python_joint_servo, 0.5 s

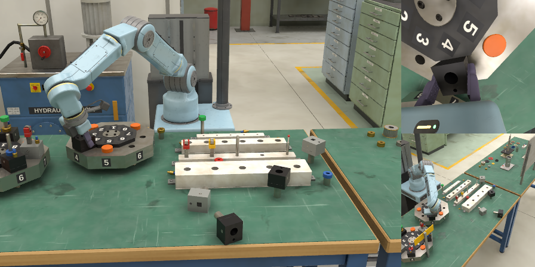R joints 22 50 -17 68 -16 102 -27, 560 -280 89, -25 24 -94, 70 71 0, 48. Torso joints 481. Base. Camera 1801 0 655, -92 4 -40, 5 100 0
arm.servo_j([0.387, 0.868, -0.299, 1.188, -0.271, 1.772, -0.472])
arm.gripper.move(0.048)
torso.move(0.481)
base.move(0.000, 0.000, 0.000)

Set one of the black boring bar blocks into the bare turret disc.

arm.servo_j([0.381, 0.870, -0.301, 1.192, -0.269, 1.759, -0.462])
arm.gripper.move(0.063)
